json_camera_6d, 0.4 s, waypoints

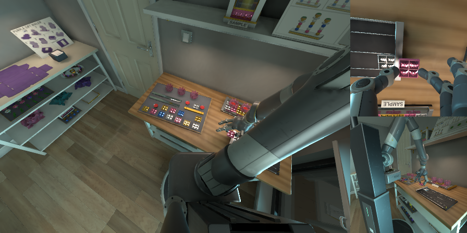R 398 111 812, -6 50 87, -89 -42 18, 42, tips 0 -33 176, 30 95 177, 0 32 178, -30 95 176. Camera 824, 0 -53 -85
{"arm": {"position": [0.398, 0.111, 0.812], "rotation": [-0.452, 0.760, -0.467, -0.890, -0.420, 0.178], "gripper": 0.042, "thumb": [0.000, -0.033, 0.176], "index": [0.030, 0.095, 0.177], "middle": [0.000, 0.032, 0.178], "ring": [-0.030, 0.095, 0.176]}}

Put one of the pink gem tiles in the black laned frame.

{"arm": {"position": [0.488, 0.149, 0.788], "rotation": [-0.445, 0.763, -0.469, -0.895, -0.406, 0.187], "gripper": 0.027, "thumb": [0.000, -0.022, 0.173], "index": [0.030, 0.094, 0.177], "middle": [0.000, 0.014, 0.173], "ring": [-0.030, 0.095, 0.176]}}
